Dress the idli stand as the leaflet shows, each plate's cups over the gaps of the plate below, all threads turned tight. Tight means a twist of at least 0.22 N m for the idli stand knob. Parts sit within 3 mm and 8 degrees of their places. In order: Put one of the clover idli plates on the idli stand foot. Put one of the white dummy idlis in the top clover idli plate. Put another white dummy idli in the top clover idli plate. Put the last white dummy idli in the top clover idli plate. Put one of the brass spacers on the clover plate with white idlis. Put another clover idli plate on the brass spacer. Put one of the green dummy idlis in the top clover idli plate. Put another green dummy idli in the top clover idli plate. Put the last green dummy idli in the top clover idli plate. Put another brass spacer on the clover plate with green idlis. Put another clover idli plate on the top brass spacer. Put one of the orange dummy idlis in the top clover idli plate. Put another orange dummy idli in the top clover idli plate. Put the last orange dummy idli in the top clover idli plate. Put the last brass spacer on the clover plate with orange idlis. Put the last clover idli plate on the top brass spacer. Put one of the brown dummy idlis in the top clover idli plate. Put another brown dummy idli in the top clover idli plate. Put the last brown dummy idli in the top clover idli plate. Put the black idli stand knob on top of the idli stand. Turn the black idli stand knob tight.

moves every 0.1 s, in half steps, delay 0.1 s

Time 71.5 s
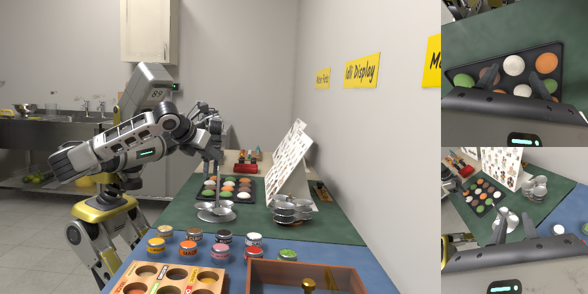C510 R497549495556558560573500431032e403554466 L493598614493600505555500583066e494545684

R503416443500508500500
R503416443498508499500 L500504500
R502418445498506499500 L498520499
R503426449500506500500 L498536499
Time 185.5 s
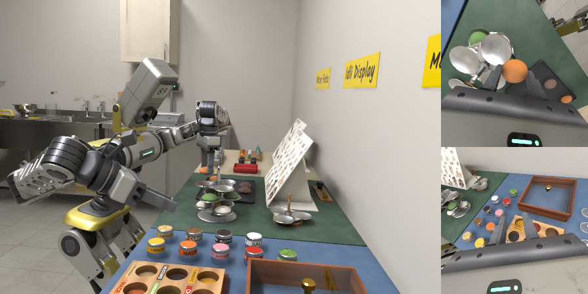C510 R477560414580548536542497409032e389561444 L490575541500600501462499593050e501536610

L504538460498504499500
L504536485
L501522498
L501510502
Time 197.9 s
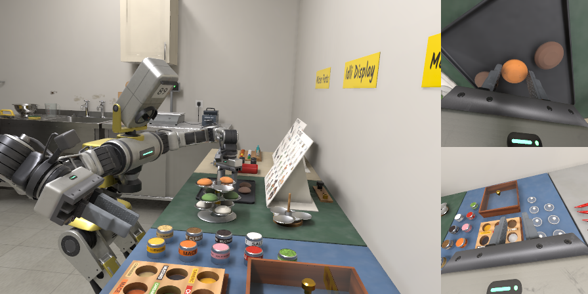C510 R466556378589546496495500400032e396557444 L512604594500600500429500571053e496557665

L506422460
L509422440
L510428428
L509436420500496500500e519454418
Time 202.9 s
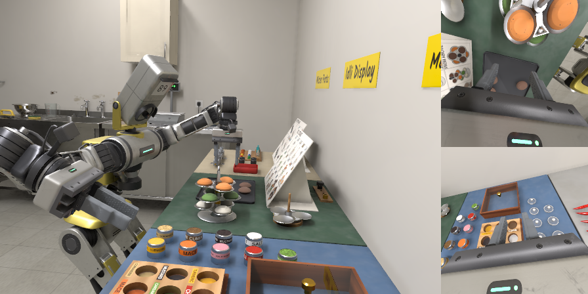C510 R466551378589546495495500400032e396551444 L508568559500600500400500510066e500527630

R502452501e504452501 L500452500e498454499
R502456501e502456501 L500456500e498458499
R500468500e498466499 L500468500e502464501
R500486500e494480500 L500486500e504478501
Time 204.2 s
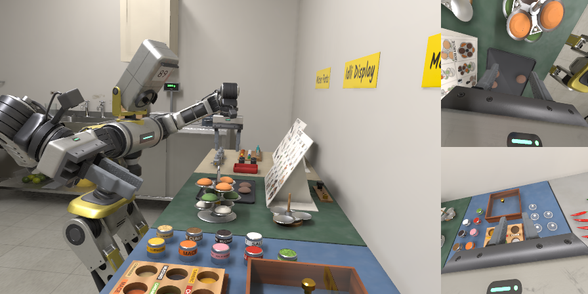C510 R469541378589546497496500400032e397541444 L509559560500600500400500508066e500517631

R502500501 L501500502 B500500534
B500500541
R502498501 B500500547
B500500553
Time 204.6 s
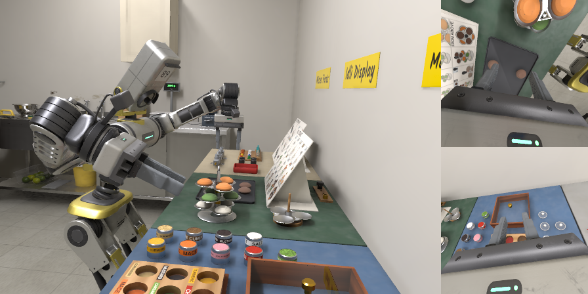C510 R488541386589546506506500400032e410541444 L510559571500600500400500498066e493517640

R502500501 B500500559
B500500565
R501500502 B500500569
B500500573
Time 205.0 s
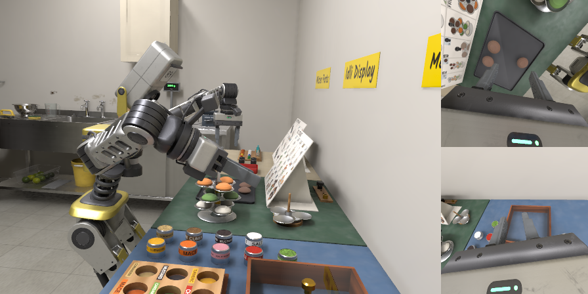C510 R521541403586546521524500403032e434541446 L509559589500600500402500481066e480517655

B500500576
L499500502 B500500579
B500500581
B500500582
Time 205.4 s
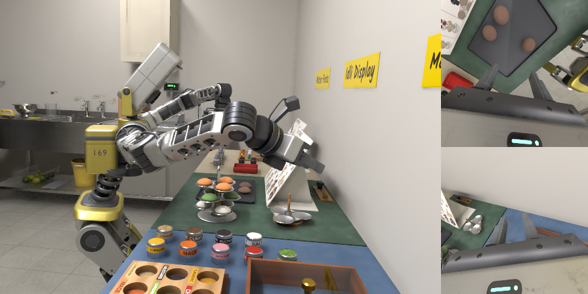C510 R557541435579546541546500411032e462541456 L502559613500600500409500459066e460517670

B500500582
B500500582
B500500581
B500500579
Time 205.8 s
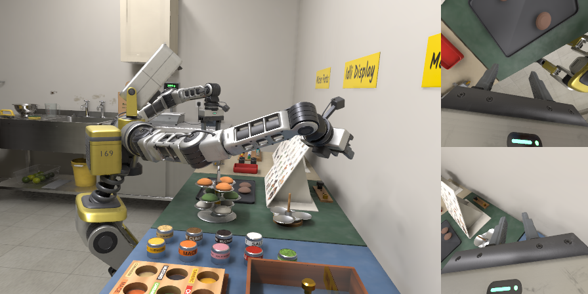C510 R590541483564546561569500427032e496541479 L488559638500600500424500435066e428517682

B500500576
B500500573
B500500568
B500500564
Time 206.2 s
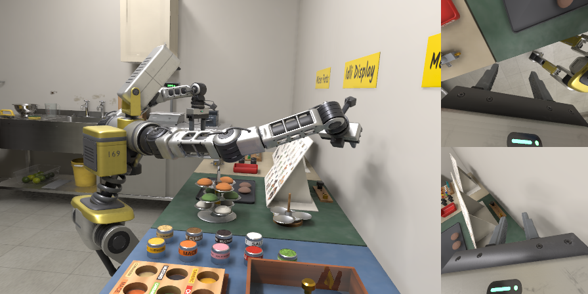C510 R605541522551546573582500443032e511541497 L473559654500600500439500421066e409517684

B500500559
B500500553
R501500498 L501500498 B500500546
B500500539
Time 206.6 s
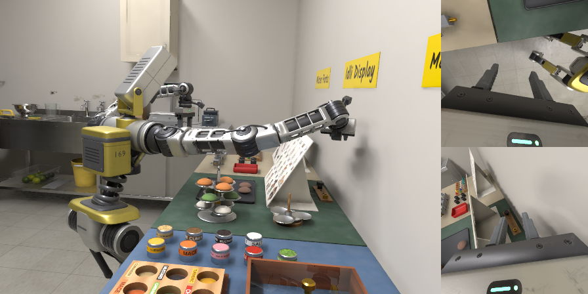C510 R611541559537546581591500459032e524541517 L457559665500600500455500411066e389517683

R501500498 B500500532
B500500525
R499500498 L502500501 B500500517
R499500496 B500500509
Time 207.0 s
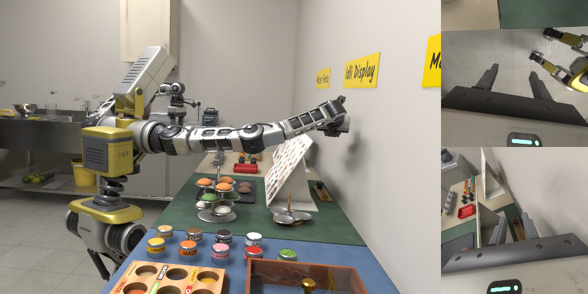C510 R612541581527546584595500469032e530541531 L447559669500600500465500407066e377517680

L502500499
hold
hold
hold
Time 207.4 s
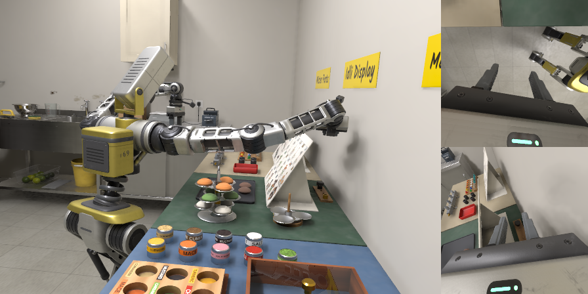C510 R612541583527546585595500470032e530541531 L447559670500600500465500406066e377517680

R507522504502494499500
R513546505505490497500
R512572501504492499500
R505588495502494501500
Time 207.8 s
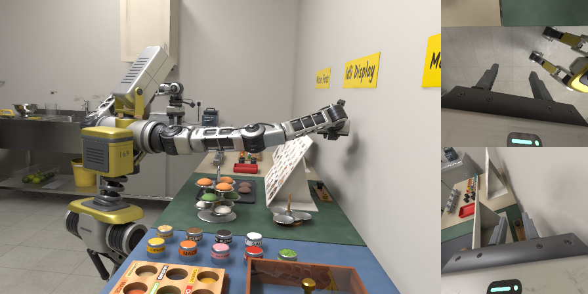C510 R614548584523544587597500474032e531543534 L447559670500600500465500406066e377517680

R501598490500498500500
R497600489498500499500
R495600488496502501500
R494600490
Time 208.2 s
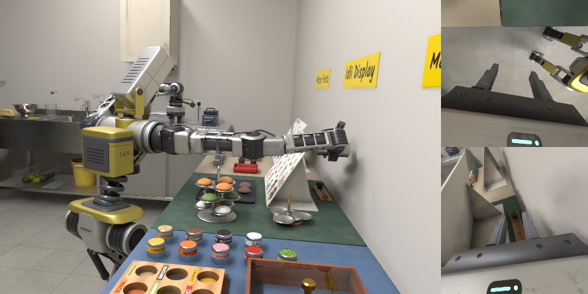C510 R614567582522544587597500476032e530548530 L447559670500600500465500406066e377517680

R494598490498500501500
R497592489498500501500
R498570493
R497548495498502499500
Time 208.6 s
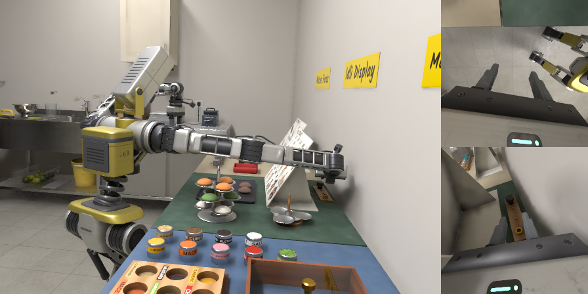C510 R613588580522546586597500475032e529552528 L447559670500600500465500406066e377517680

R497524497
hold
hold
hold
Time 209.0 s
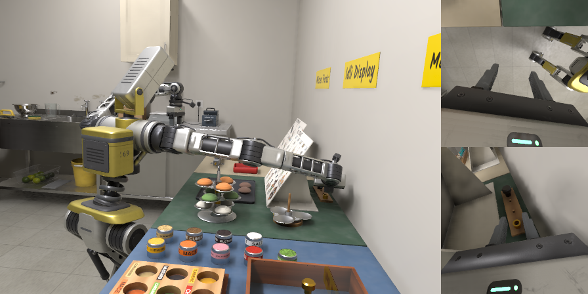C510 R612595579523547585597500474032e529554528 L447559670500600500465500406066e377517680

hold
R502510509
R504524518
R505534522499498502500
R506534518
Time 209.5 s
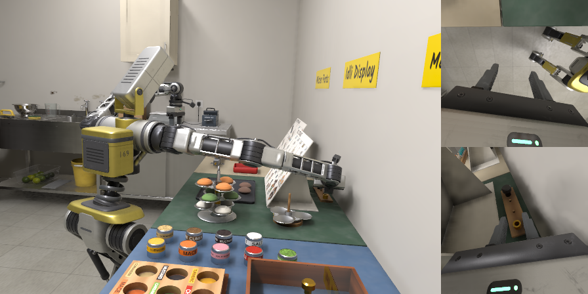C510 R612597581523547585597500474032e530555530 L447559670500600500465500406066e377517680

R503530511
R501524504
R500514500
hold
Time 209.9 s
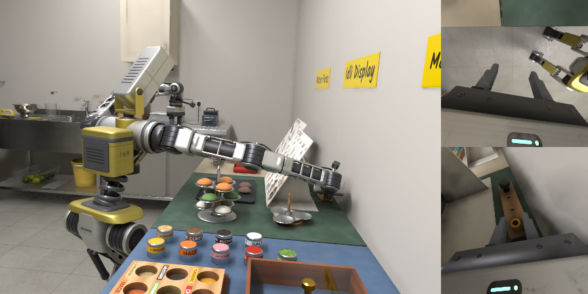C510 R613604583522547586597500475032e531559537 L447559670500600500465500406066e377517680

hold
hold
R500500500498500499468
hold
hold
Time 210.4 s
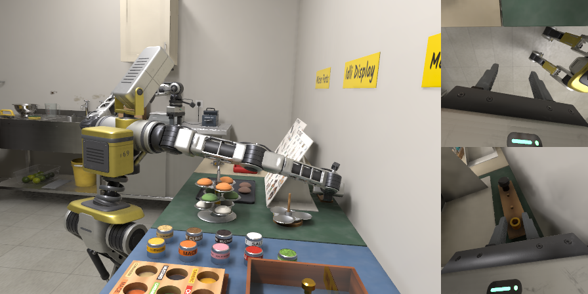C510 R613604583522547585597500475020e531559536 L447559670500600500465500406066e377517680

hold
R500486500
R500466500
R502440501502500501500
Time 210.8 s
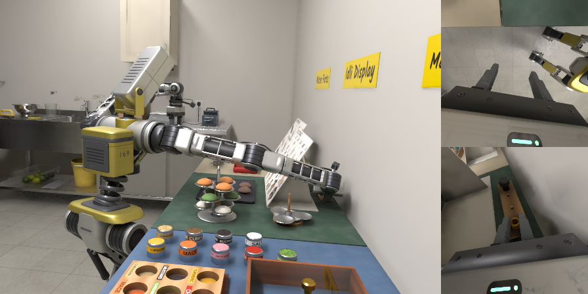C510 R613602583522548585597500475020e531557535 L447559670500600500465500406066e377517680

R502418501502500499500
R502406501502500499500
R502400501504500499500
R502398501504500499500
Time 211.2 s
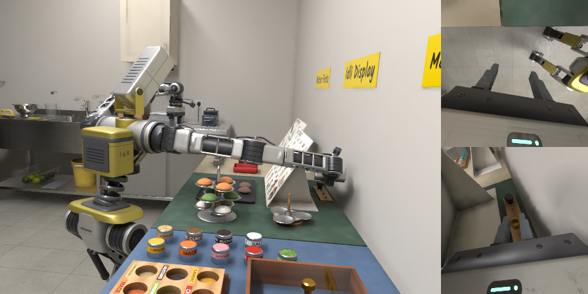C510 R613587583522546586597500475020e530552530 L447559670500600500465500406066e377517680

R502400501504500499500
R501400502
R501400502502500499500
R500404500502502499500
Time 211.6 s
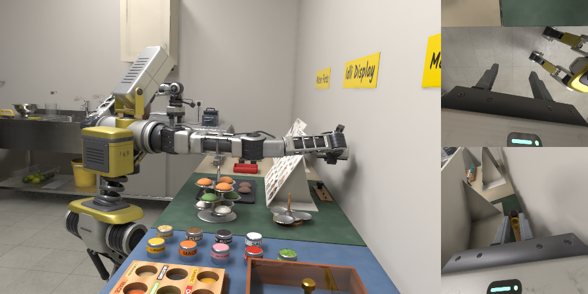C510 R614562584523544587597500475020e530547532 L447559670500600500465500406066e377517680

R496408499500504500500e501466513
R492422500498506501500e499472502
R492442500498506501500e497482497
R494466498e495492495
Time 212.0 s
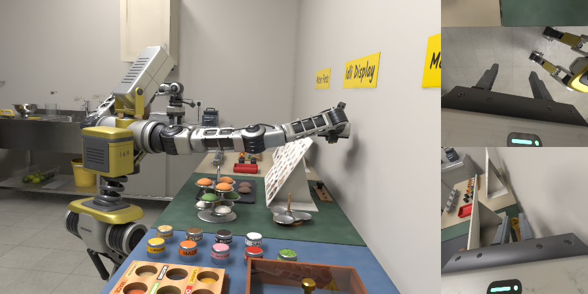C510 R613545584525544586596500472020e530542533 L447559670500600500465500406066e377517680

Re497494497
hold
hold
hold
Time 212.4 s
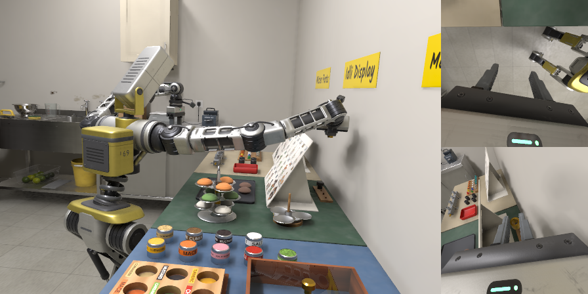C510 R612541583526545586596500471020e530540532 L447559670500600500465500406066e377517680

B500500498
B500500493
B500500485
B500500477
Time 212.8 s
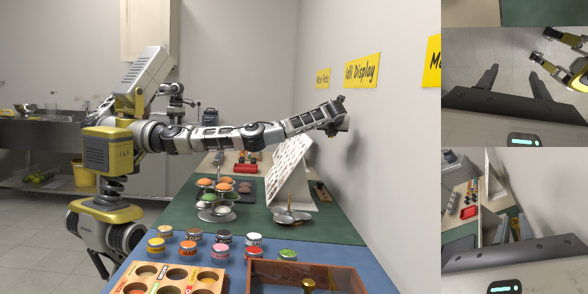C510 R612541582527545585595500470020e530540531 L448559669500600500465500406066e378517680

R501500496500502500500 B500500469
B500500462
L502500499 B500500455
B500500448
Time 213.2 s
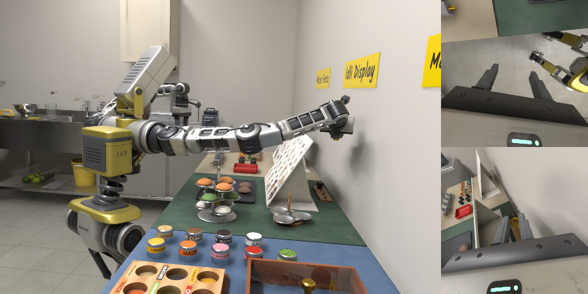C510 R612541563535545582592500461020e525540520 L456559665500600500456500410066e387517682

R499500498 B500500442
B500500437
B500500432
B500500428
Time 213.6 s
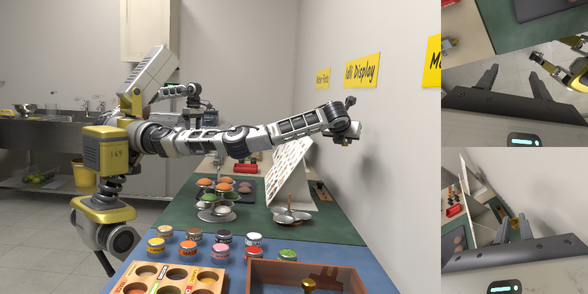C510 R607541527549545575584500445020e514541500 L471559655500600500441500419066e406517684

B500500424
B500500421
B500500419
B500500418
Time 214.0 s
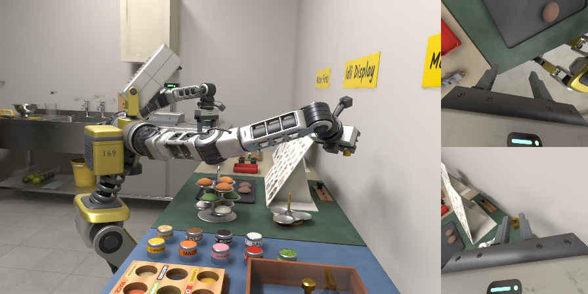C510 R587541476567545560567500426020e487541472 L490559635500600500422500437066e438517679

B500500418
B500500419
B500500420
R500498500 B500500421
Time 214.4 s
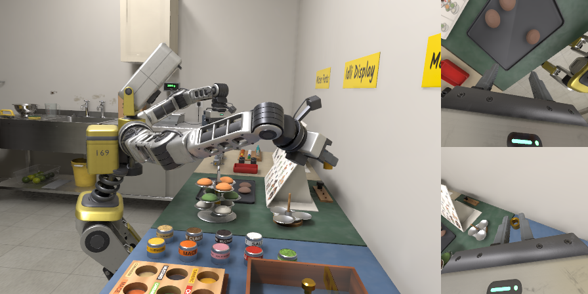C510 R562541439578545544549500413020e467541458 L501559615500600500410500456066e457517671

B500500423
B500500427
B500500431
B500500436
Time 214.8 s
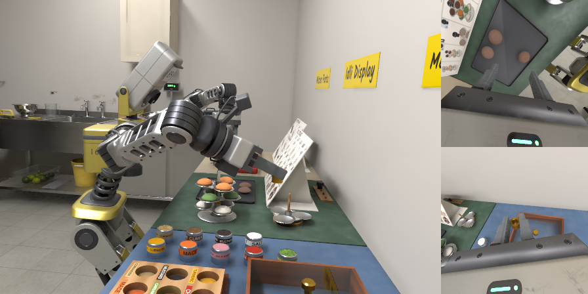C510 R525540406586545524527500404020e438540447 L508559592500600500403500478066e478517656

B500500442
B500500448
R502500501 B500500454
B500500460
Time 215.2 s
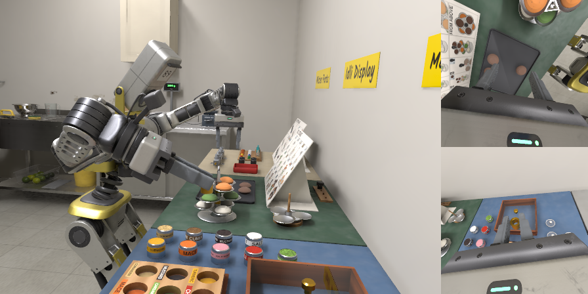C510 R490540386589545507507500400020e410540444 L510559571500600500400500498066e494517639

R502500501 B500500468
R501500502 L499500502 B500500475
R503500503 B500500483
R504500501 B500500491
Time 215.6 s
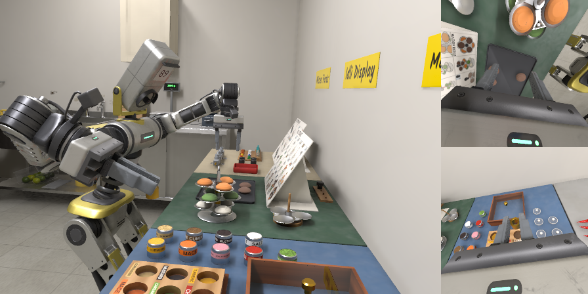C510 R473540380590545499499500400020e401541444 L509559563500600500400500506066e498517633

hold
L501500502
hold
L500500500
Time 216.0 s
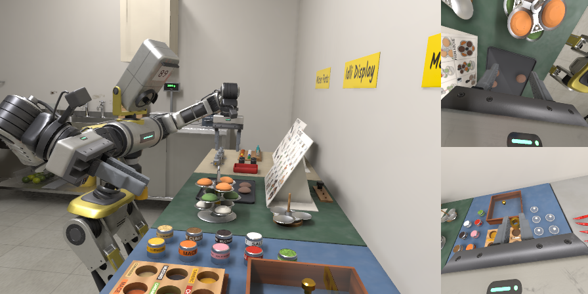C510 R471540379589545498497500400020e399540444 L509559561500600500400500508066e499517632

hold
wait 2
R506502524500494500500
R513504553500488500500
R516508581500480500500
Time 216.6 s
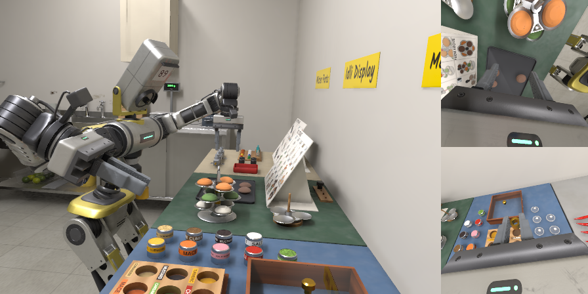C510 R472541381589545499499500400020e397542444 L509559561500600500400500508066e499517632

R522510599500476500500
R524510607500474500500
R525508612500472500500
R524510614500470500500
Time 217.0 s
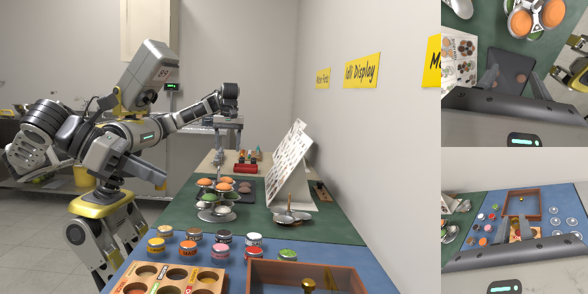C510 R476543401588545513515499401020e387548445 L509559561500600500400500508066e499517632

R525510612500470500500
R525510612502472501500
R523510611502472501500
R523510611500472500500
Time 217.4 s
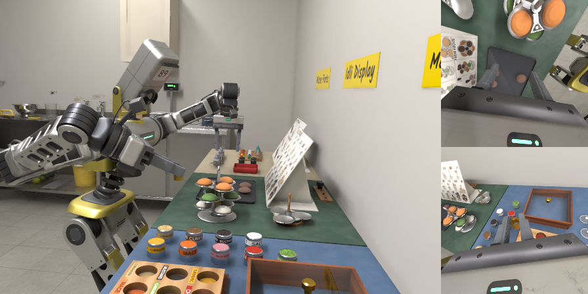C510 R481545425583545532536500407020e382550446 L509559561500600500400500508066e499517632

R523510609500472500500
R523510609500472500500
R523510609499472502500
R523510609499474502500
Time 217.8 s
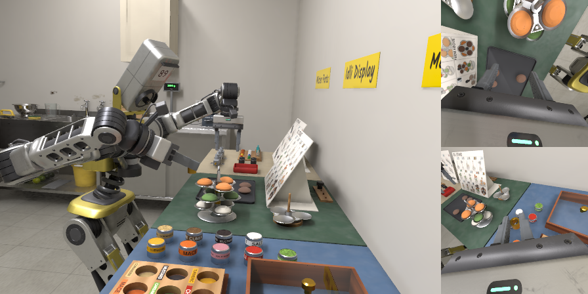C510 R487548453574546550556500417020e384549446 L509559561500600500400500508066e499517632

R521508609500474500500
R521510609500472500500
R521510609500472500500
R521510609500472500500
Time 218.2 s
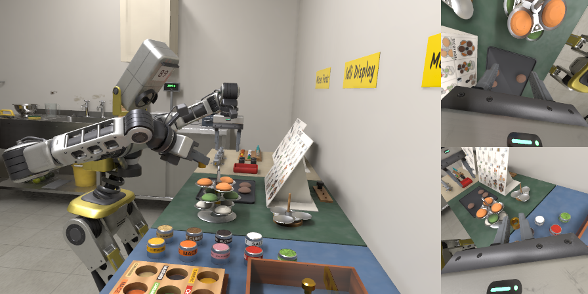C510 R492550477561546564572500431020e391547444 L509559561500600500400500508066e499517632

R519510608500474500500e551476495 Le500500500
R520510606500474500500
R522508607498474499500
R521512609500472500500
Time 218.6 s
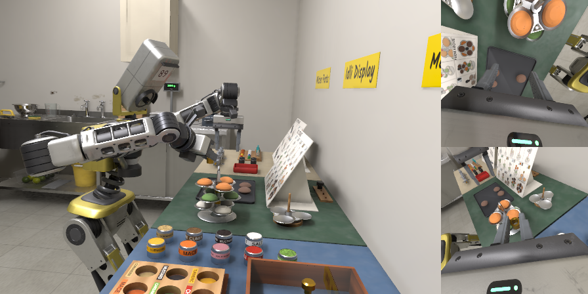C510 R496551498549546574583500445020e400543443 L509559561500600500400500508066e499517632

R520510606500474500500
R519512600500476500500
R518516589500478500500e576482518
R512524565500482500500
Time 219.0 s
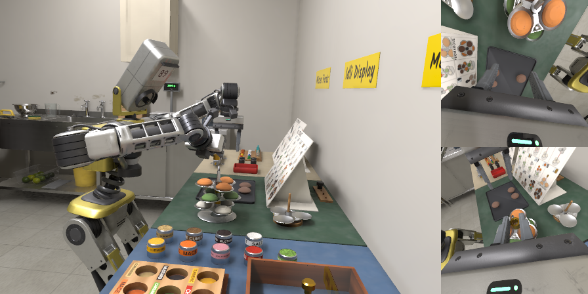C510 R501555524531547583594500465020e422538446 L509559561500600500400500508066e499517632

R506528539500490500500
R502528515
R499522502
R500518500
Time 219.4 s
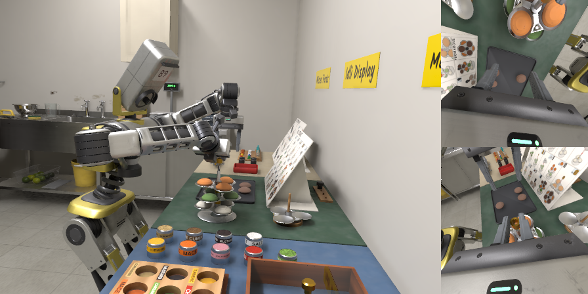C510 R502560531525547584596500471020e427538447 L509559561500600500400500508066e499517632

R500516500
hold
R501502498
hold
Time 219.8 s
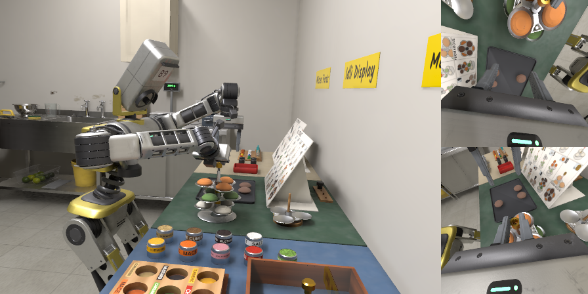C510 R502563531526547584596500471020e426540447 L509559561500600500400500508066e499517632

hold
R500514500
R500530500
R500542500
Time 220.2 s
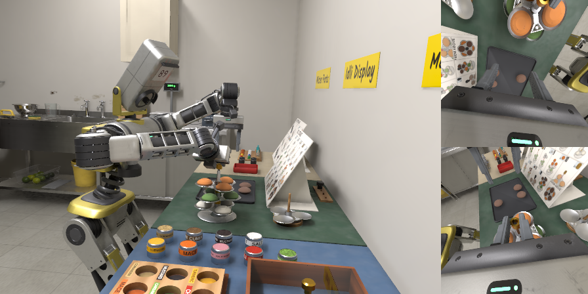C510 R502565531526547584596500471020e427540447 L509559561500600500400500508066e499517632

R500544500
R501538498
R501528498
R501516498
